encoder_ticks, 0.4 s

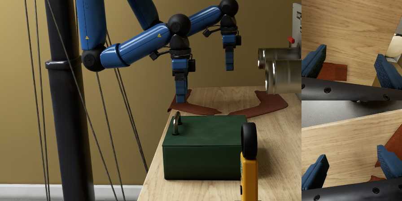R joints 13 -8 123 0 -115 -13, 367 -281 93, 0 0 -100, 0 100 0, 94. L joints -16 20 93 0 -113 16, 527 86 117, 0 0 -100, 0 100 0, 94. Torso joints 816. Base. Camera 493 -1690 453, -16 95 -25, 99 14 -6
2195,1962,3443,2048,738,1900,94,1864,2270,3112,2048,761,2232,94,816,0,0,2048

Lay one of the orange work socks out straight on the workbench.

2194,1960,3447,2047,738,1901,94,1864,2268,3117,2048,760,2232,94,816,25,-8,2047
